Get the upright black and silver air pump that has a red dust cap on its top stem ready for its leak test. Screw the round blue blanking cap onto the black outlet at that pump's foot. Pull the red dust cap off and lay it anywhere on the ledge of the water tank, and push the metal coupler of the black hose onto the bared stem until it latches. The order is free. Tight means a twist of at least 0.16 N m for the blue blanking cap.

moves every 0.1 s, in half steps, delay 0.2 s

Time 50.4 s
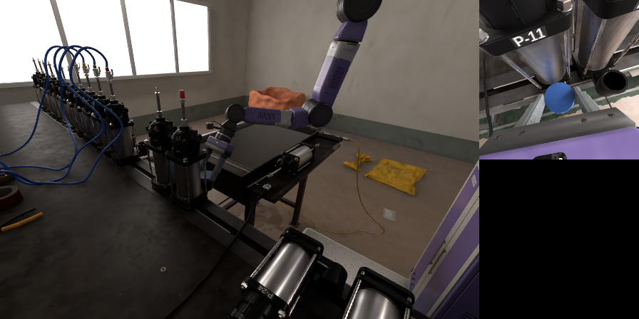C527 R471614436459582460431501572068e582556476

R497496501500568500508
R499496502500554500500
R499494502499532502508
R499496502
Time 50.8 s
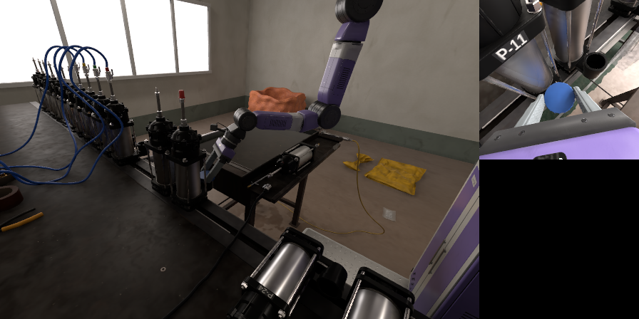C527 R471614436445582485474500596068e589557474

hold
hold
hold
hold
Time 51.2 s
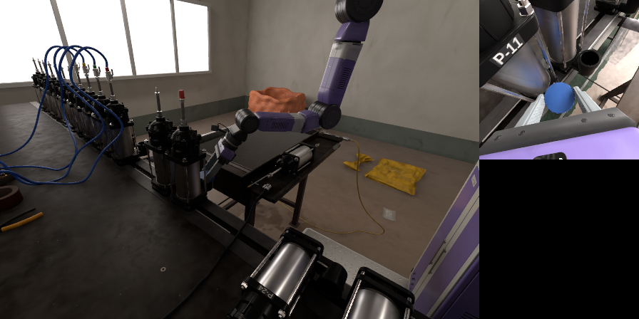C527 R471614436443582490482500598068e589557473

R499496502500500500510
hold
R508490501
R524466504
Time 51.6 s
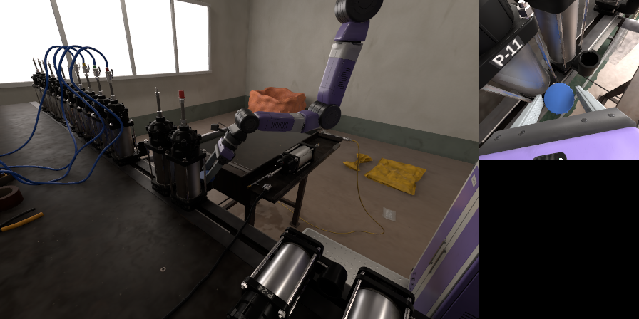C527 R470614436443582490482500598078e589557473

R539438504499502502495
R539416498498502506500
R533400488499504508486
R528386479500506513500
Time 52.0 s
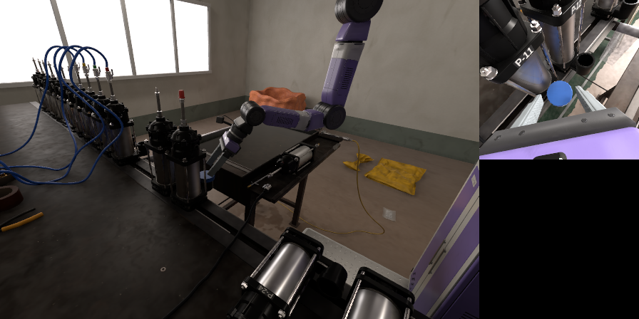C527 R476604437442581490483500599078e594557473

R522378476498506514492
R515376473497506516500
R505376472500506515496
R491378470500506513500
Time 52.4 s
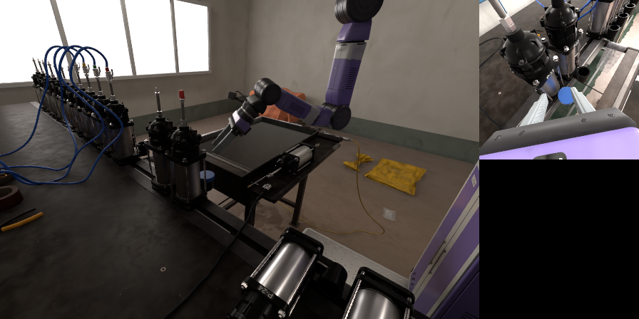C527 R481580433434575491487500599056e599558472

R477378467498506512495
R465380464498506512500
R457382465498506512496e392476476
R455386464499506510500
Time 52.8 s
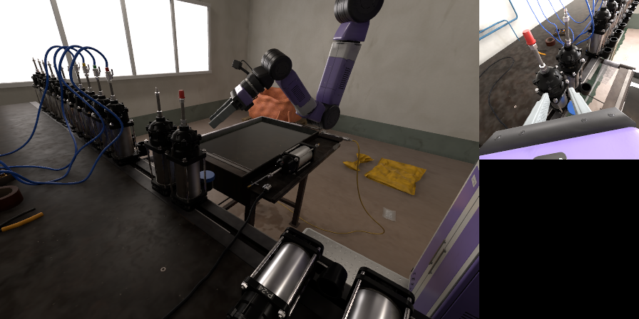C527 R478553426427568494492500600047e587557471

R455396469499504508500
R458420480500502506500
R468450490499502504500
R482474498
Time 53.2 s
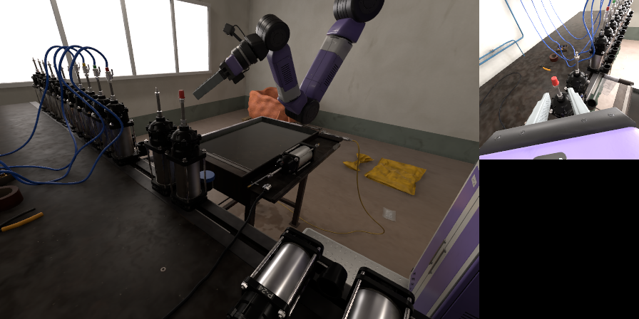C527 R467529418422562497496500600043e559548464

R494488500
hold
hold
hold
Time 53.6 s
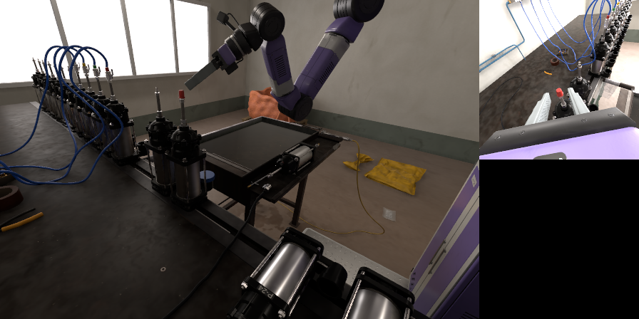C527 R464525418421562497496500600043e556546463

hold
hold
R501498503
hold
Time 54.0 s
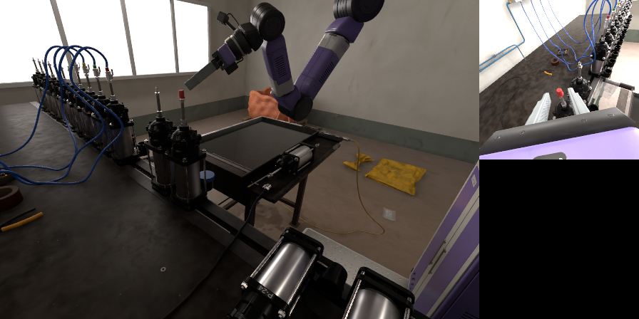C527 R464526418421562497496500600043e556546463

hold
R485512501500500500496
R468526500
R468526500
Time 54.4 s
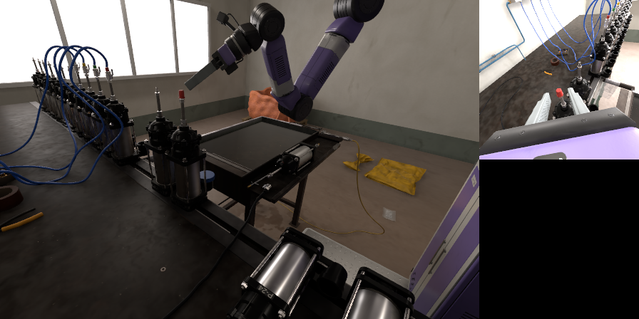C527 R464526418421562497496500600043e556546463

R479518500500500500496
R489508501500500500496
R497500501499500502496
R502496501499498502496
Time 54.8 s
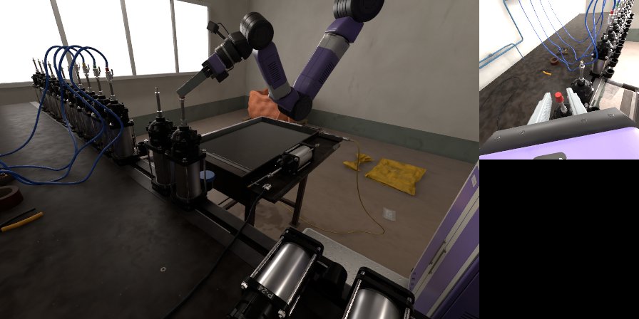C527 R457532418422562497496500600035e556546464

R504496501500498500496
R502496501500500500496
R502498501500500500496
R502498501500500500496
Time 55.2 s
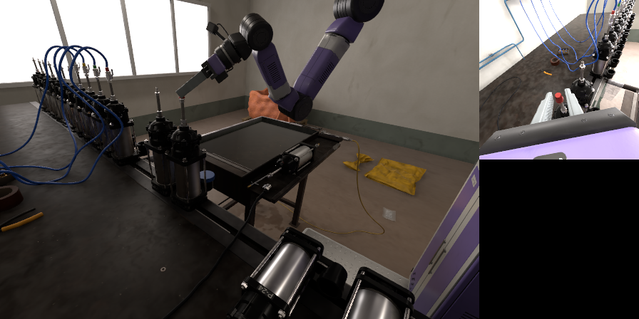C527 R457532418421562496496500600027e556547465

R501496503500500500496
R502496501500500500496
R502498501500500500496
R501498503500500500496
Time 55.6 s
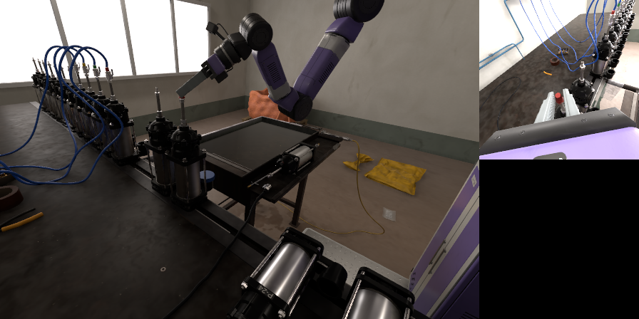C527 R457532418421562496496500600019e556547465

hold
R503498505500502500496
hold
hold
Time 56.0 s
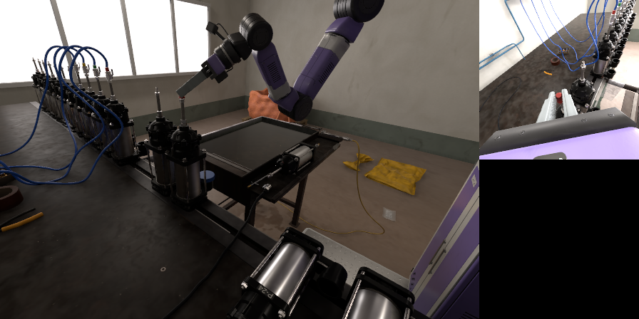C527 R457532418421562496495500600016e556547464

hold
hold
R501492503
R501484503
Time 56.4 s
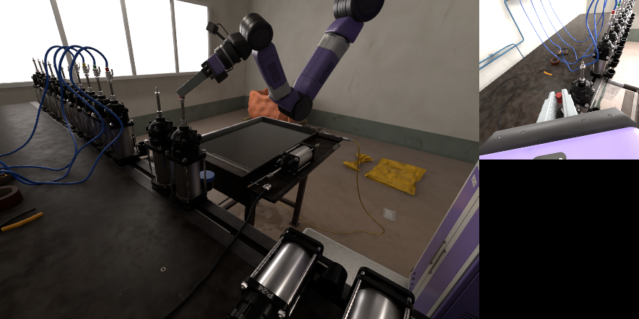C527 R457532418421562496496500600016e556547464

R501474503
R503470503
R503464503
R502462501
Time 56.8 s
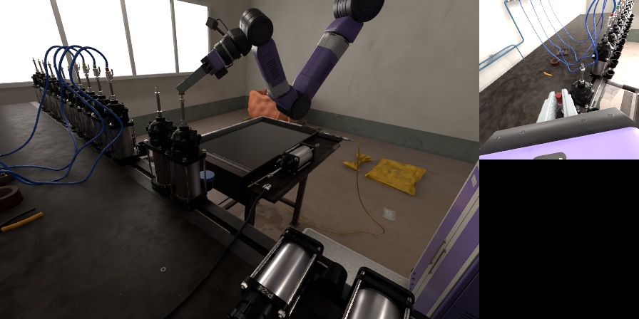C527 R457528418421562497496500600016e554546464

R502474501
hold
hold
R502498501
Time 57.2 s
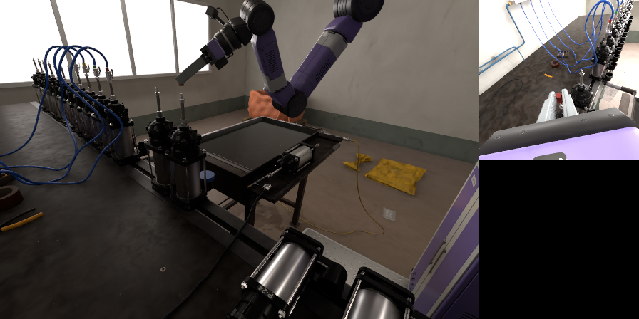C527 R457523418421562497496500600016e550543463

hold
hold
R541496503
R578500504
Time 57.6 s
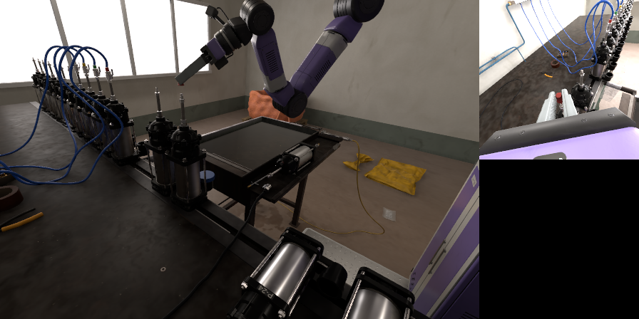C527 R457523418421562497496500600016e550543463

R587520505
R578546506
R570574506
R562594503
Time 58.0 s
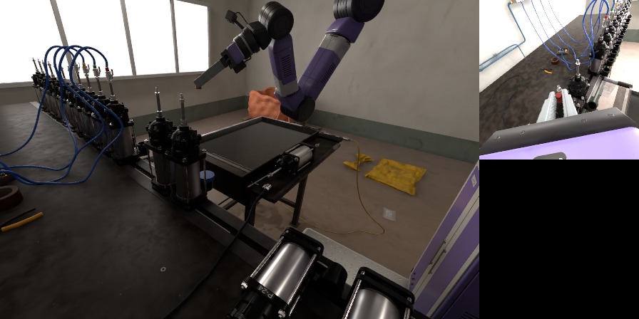C527 R474528419421562497496500600016e563550464

R560598504
R559594506
R563588512
R570586518
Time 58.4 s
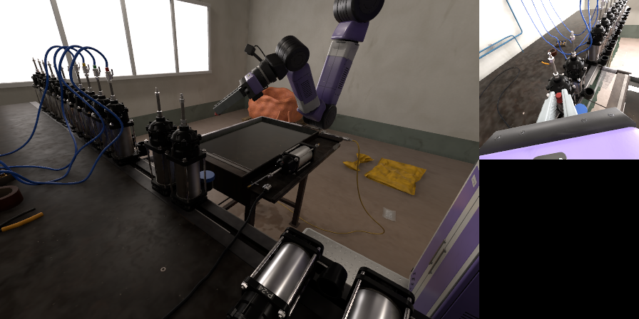C527 R487549420421562497496500600016e590557469

R579584523499502502500
R587582530500504500500
R594580534500504500500
R598578540500504500500e630458546
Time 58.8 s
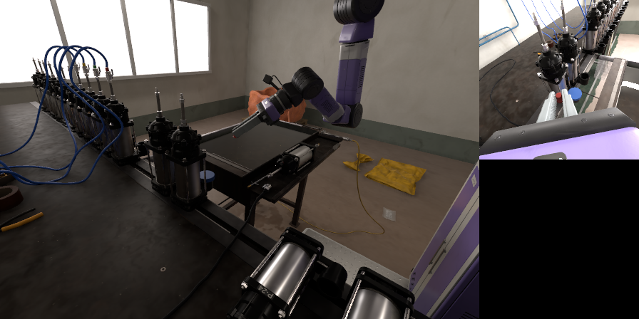C527 R501566423421562497497501600016e612556474

R600574543502504501500e617450548
R598568542502504501500e606444542
R596568541500504500500e595440537
R594568541500504500500e583440531
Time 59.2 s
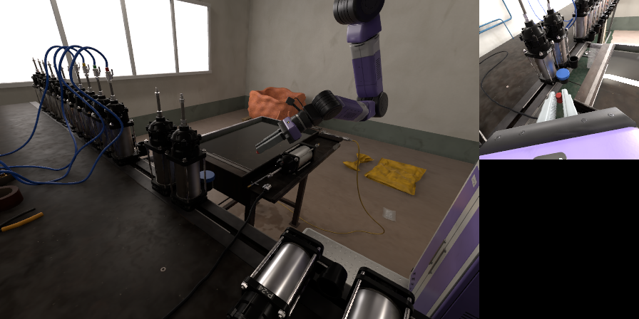C527 R522583432421562500500500600016e641548483

R579568534500504500500e563452520
R560568523e540468507
R533568515e514488496
R513562506e496504492
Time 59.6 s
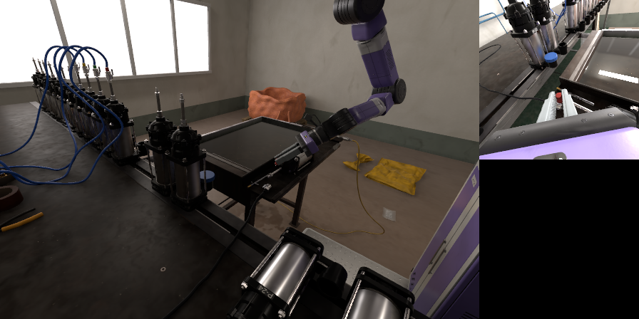C527 R541598440421561502502500600016e659535490

R502538501
R500514500
hold
R500500500
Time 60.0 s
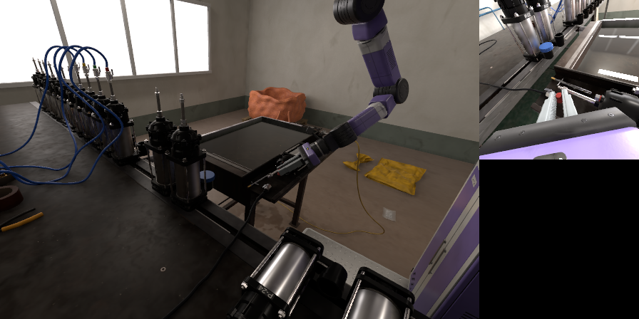C527 R544609441421561502503500600016e660535488

hold
hold
hold
hold
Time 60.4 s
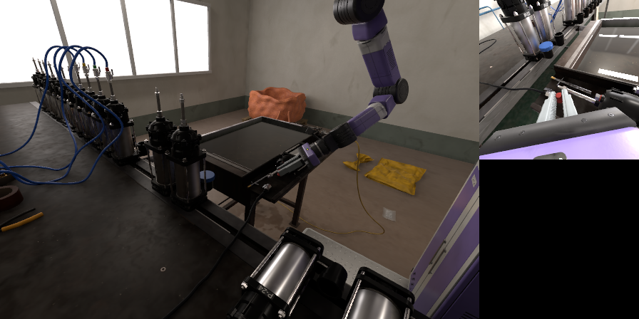C527 R544609441421562502503500600016e660535488

hold
R499500497
hold
R500498500
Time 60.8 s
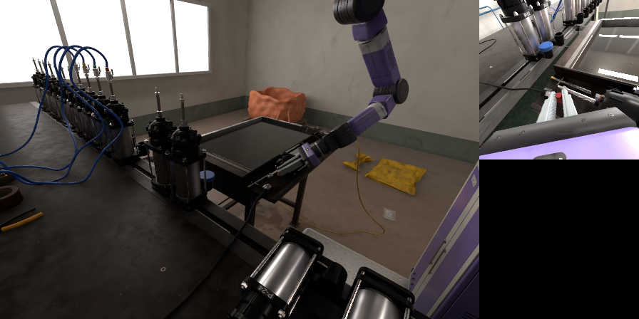C527 R544609441421562502503500600016e660535488

hold
hold
R501528498
R501556496
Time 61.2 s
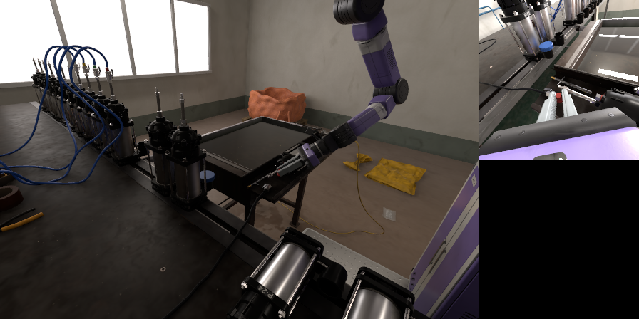C527 R544609441421562502503500600016e660535488

R501554498
R501538498
R503526499
R502520501
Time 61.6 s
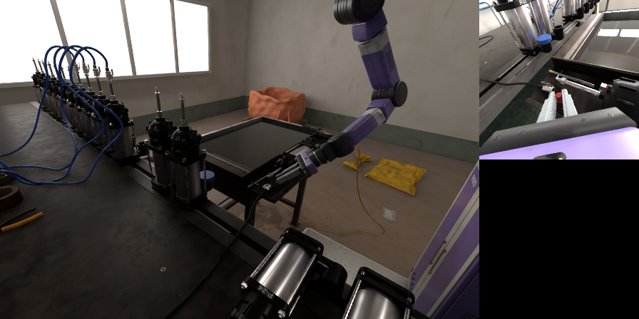C527 R544619441421561502503500600016e657537485

R500514500
R500510500
R500504500
hold
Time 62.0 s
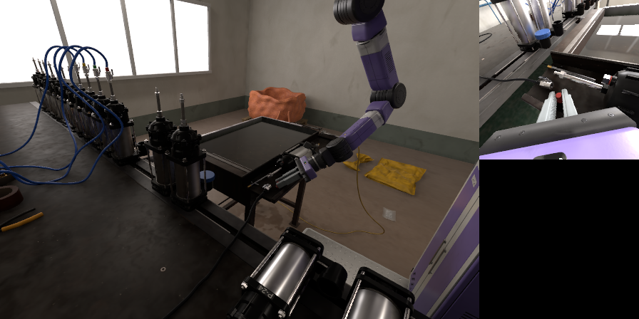C527 R544624440421561502503500600016e656538484

hold
R500500500
R500500500500500500517
hold
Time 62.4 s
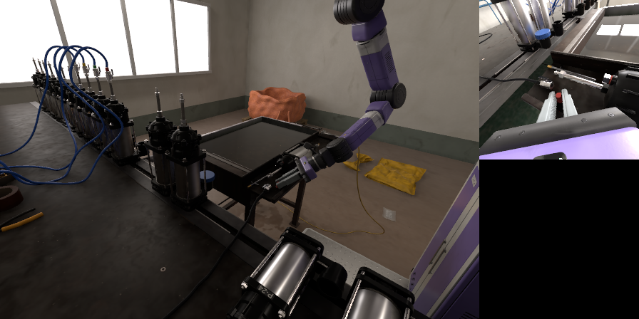C527 R544624440421561502503500600016e656538484

R500498500
Re496502505
hold
hold
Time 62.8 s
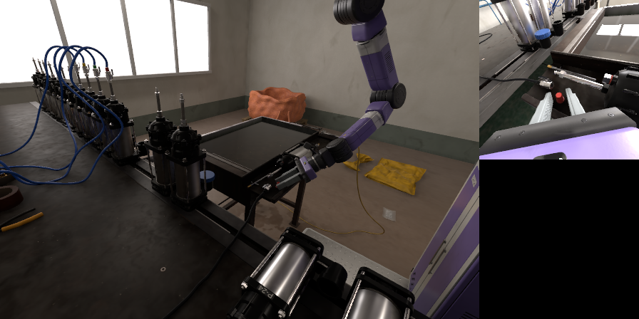C527 R544624440421561502503500600033e656538484

hold
R515480499501500498500
R524460497501496496500
R514456494504484487500
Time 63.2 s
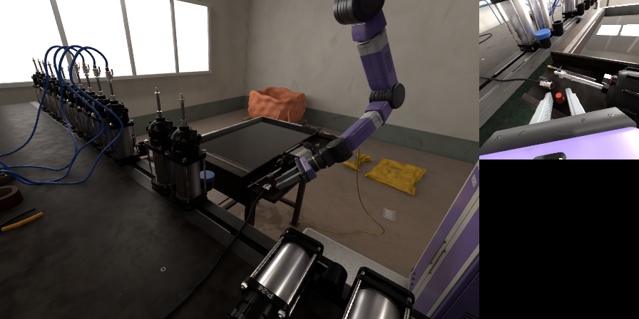C527 R545622440421562502503500600033e656538485

R497460489505472477503e477506566
R485466482508464469500e440526584
R480472479509460465500e415536574
R478478478510458463500e404542549
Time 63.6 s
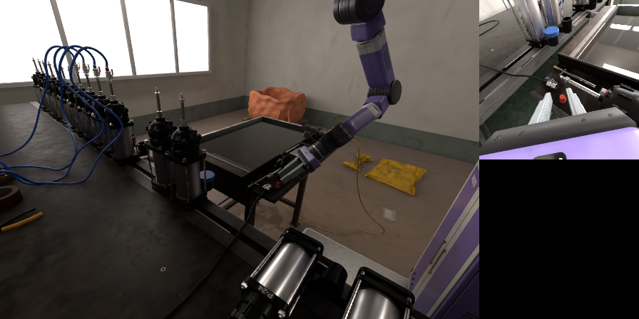C527 R546614439430571493488498599036e656536493

R476484482512456462503
R477490486519456462500
R478496489522456463500
R478504495524456464500
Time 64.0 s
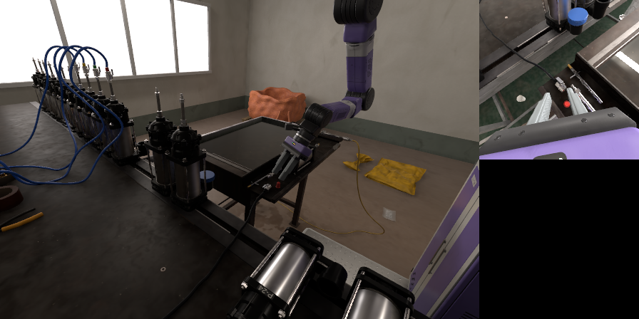C527 R541610435456588482456497590039e637545504

R479512500526458464500
R478514503527460467500
R480512504529462469503
R487508502520474477500
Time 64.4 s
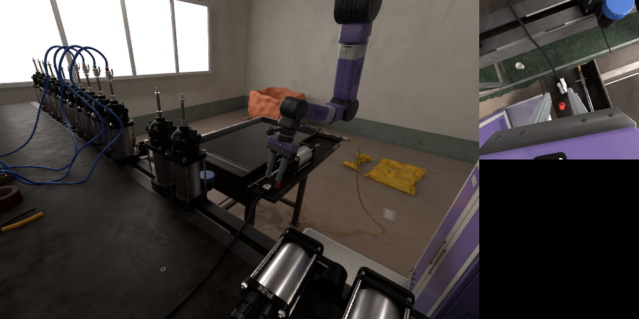C527 R537612434486598489429497570039e617554494

R493502502510488489500
hold
hold
hold
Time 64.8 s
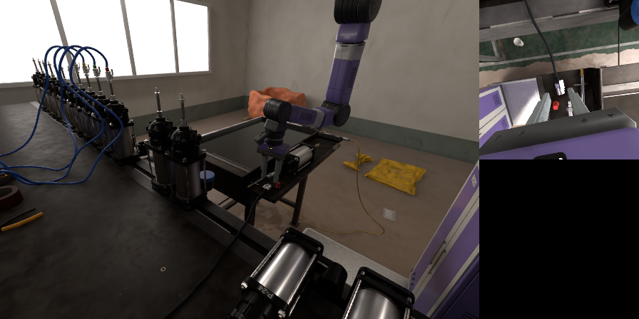C527 R534613434500600500418500557042e603557483

hold
R499522502500502500497
R499546504500502500496
R499550504500502500500
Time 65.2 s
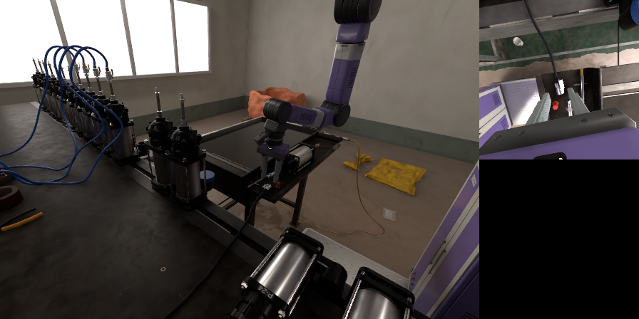C527 R534616434500600500418500557042e603557483

R499540502
R501530503
R502520501
R500510500
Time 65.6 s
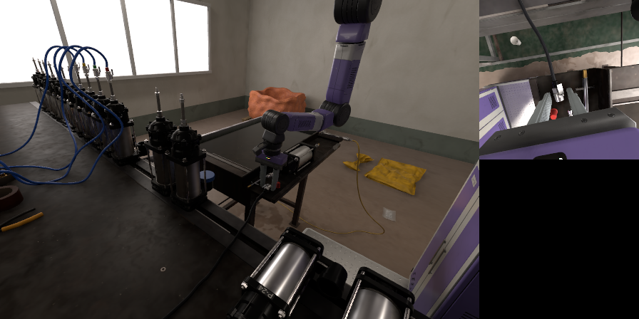C527 R534624435501600500419500558038e604557483

hold
R500498500499500502463
hold
hold
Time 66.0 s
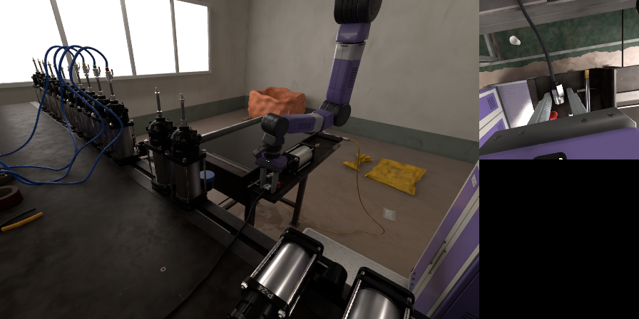C527 R534627435500600500419500558034e604557483

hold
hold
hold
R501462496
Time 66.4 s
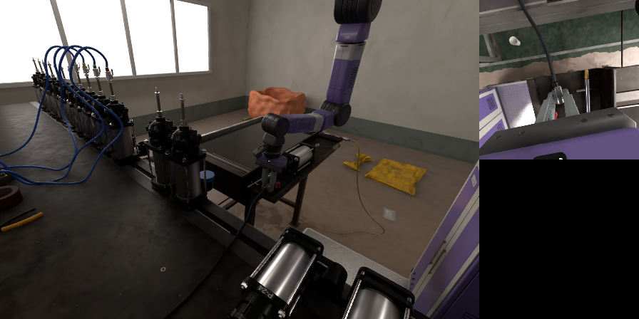C527 R534627435500600500419500558020e604557483

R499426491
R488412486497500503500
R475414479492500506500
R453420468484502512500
